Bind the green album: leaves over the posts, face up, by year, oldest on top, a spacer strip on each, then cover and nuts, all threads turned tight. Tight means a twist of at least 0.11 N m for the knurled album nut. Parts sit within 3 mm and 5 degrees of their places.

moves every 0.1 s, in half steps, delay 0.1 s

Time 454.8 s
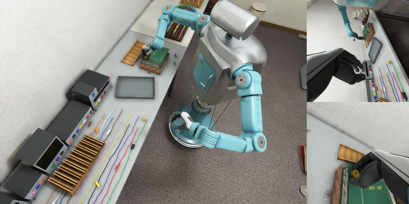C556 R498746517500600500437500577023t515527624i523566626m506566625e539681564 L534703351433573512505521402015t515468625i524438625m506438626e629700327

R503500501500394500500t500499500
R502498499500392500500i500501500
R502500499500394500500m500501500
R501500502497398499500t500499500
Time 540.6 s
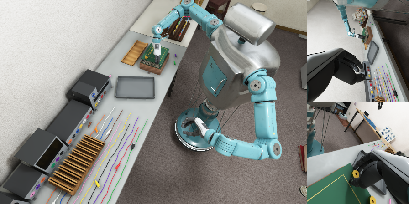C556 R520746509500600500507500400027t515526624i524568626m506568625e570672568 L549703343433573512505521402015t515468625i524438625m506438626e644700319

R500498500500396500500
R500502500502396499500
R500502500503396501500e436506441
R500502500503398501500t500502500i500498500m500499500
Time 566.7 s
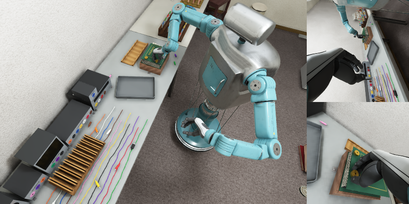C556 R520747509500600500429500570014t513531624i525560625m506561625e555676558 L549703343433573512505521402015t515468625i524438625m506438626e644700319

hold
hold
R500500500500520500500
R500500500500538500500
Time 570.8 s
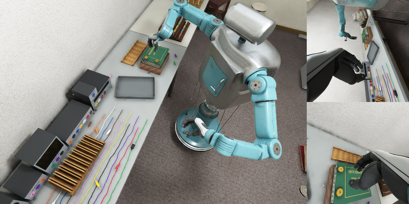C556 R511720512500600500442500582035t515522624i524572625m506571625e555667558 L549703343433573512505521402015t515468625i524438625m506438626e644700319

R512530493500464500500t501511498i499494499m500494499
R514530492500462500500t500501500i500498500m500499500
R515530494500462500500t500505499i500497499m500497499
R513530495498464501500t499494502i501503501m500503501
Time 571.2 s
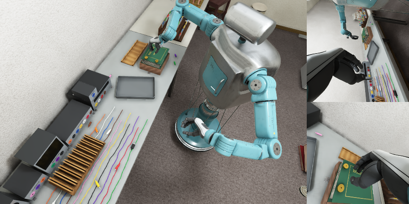C556 R513727511500600501424500565021t516530623i523566625m506566625e559669562 L549704343433573512505521402015t515468625i524438625m506438626e644700319

R512530493498464501500
R512530493500462500500i500503501
R515530494500462500500t500498500
R513530495499464498500
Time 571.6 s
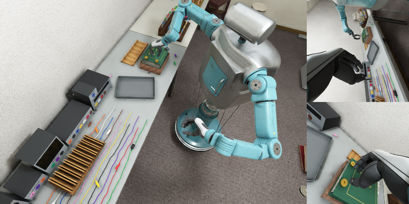C556 R516733510500600500409500541029t515525625i524569626m507569625e566670566 L549703343433573512505521402015t515468625i524438625m506438626e644700319

R513530495499466498500
R511530494498468501500
R507528496498476501500
R505528497500486500500
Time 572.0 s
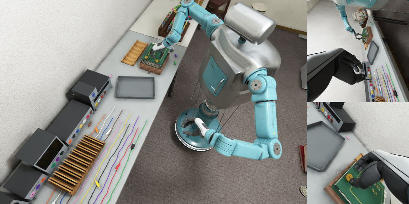C556 R519739508500600500401500517030t515524624i524569626m506569625e572671569 L549703343433573512505521402015t515468625i524438625m506438626e644700319

R502526499500494500500
R500526500
R501520502
R500512500
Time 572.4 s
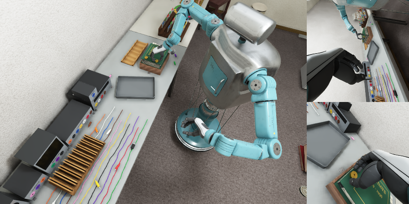C556 R520745508500600500400500510030t515524624i524569625m506569625e572672569 L549703343433573512505521402015t515468625i524438625m506438626e644700319

R498506501
hold
R498500501
Rt500503500i500497500m500497500
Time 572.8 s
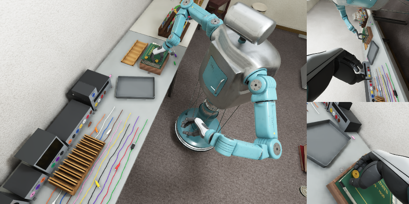C556 R519747508500600500401500510030t515524624i524569626m506569625e571672569 L549703343433573512505521402015t515468625i524438625m506438626e644700319

Rt500505500i500495500m500495500
Rt500505500i500495500m500495500
Rt500505500i500494500m500494500
Rt500499500i500494500m500494500
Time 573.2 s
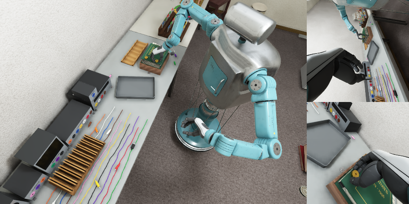C556 R519747508500600500401500510021t515528625i524565626m506564626e571672569 L549703343433573512505521402015t515468625i524438625m506438626e644700319

Rt500499500i500494500m500499500
Rt500502499i500499499m500498499
Rt501514496i499496498m500494497
Rt502524492i498491496m499489495
Rt502522494
R500500500500502500500t502520494
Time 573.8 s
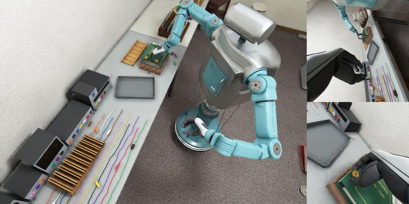C556 R519747508500600500401500510016t515530624i524561625m506562625e571672569 L549703343433573512505521402015t515468625i524438625m506438626e644700319

R500498500500510500500
R500500500500520500500
R500500500500532500500
R500500500500542500500t503521493i498490497
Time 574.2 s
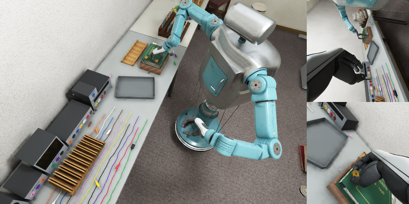C556 R519747508500600500402500520016t514530624i524561625m506562625e570672568 L549703343433573512505521402015t515468625i524438625m506438626e644700319

R498500501500548500500t504523492i498489497m500488495e455506472
R499500503502546499500t507526491i498488496m500486494
R499500503502538499500t509527490m499484493
R501500502500528500500
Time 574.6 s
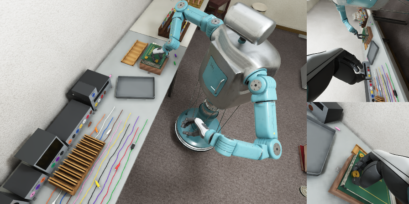C556 R519747508500600500413500550015t509531624i524559625m507563626e561674563 L549704343433573512505521402015t515468625i524438625m506438626e644700319

R502500504500516500500t512528490
hold
Rt513527490
hold
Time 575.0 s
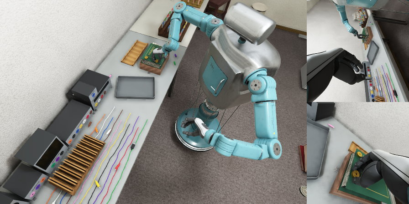C556 R519747508500600500419500558014t509531624i525559625m505563626e558675560 L549704343433573512505521402015t515468625i524438625m506438626e644700319

Rt511521493i497491497m500488495
Rt501508498i499497499m500496498
Rt495500500i500501500m500501500
Rt495499500i500502500m500501500
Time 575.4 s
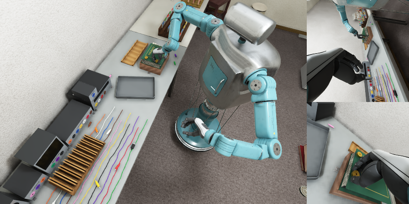C556 R519747508500600500419500558016t513530624i525559625m505563626e558675560 L549704343433573512505521402015t515468625i524438625m506438626e644700319

Rt496499499i500502500m500501500
R501500502t498499499i500502500m500502500
Rt500496499i500506500m500505500
Rt503491500i500512500m500508500
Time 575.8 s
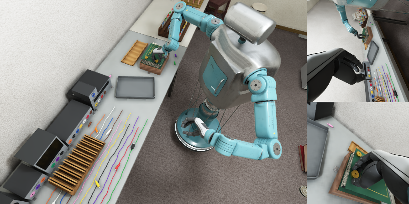C556 R519747509500600500419500559021t509528624i525563625m505565626e558675561 L549703343433573512505521402015t515468625i524438625m506438626e644700319

Rt504493501i499510500m501506500
Rt504496501i499506500
Rt503500500i499501500
hold
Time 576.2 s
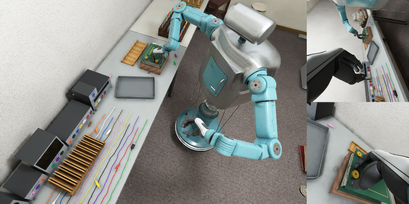C556 R519747508500600500419500558036t514521624i524573625m506572626e558675561 L549703343433573512505521402015t515468625i524438625m506438626e644700319

R500498500
R500490500t501500500
R500480500
R496464502
R491450505
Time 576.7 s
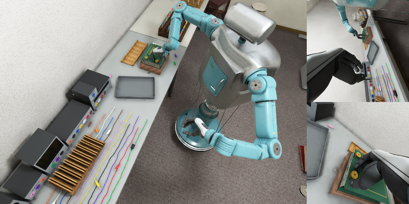C556 R519745508500600500419500558036t515521624i524573625m506572626e559674561 L549703343433573512505521402015t515468625i524438625m506438626e644700319

R481438508
R473432510
R470430512m500500499
R470432512
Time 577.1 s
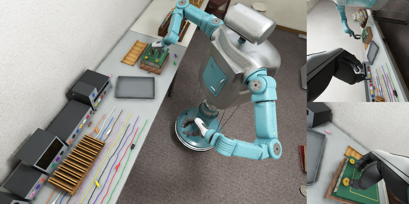C556 R516732510500600500419500558036t515521624i524572625m506572626e561671563 L549703343433573512505521402015t515468625i524438625m506438626e644700319

R474444512
R481460508
R490478503
hold
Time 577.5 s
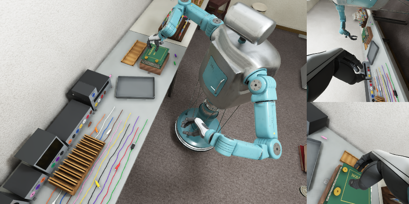C556 R511720512500600500419500558036t515521624i524572625m506572625e562668564 L549703343433573512505521402015t515468625i524438625m506438626e644700319

hold
hold
hold
hold
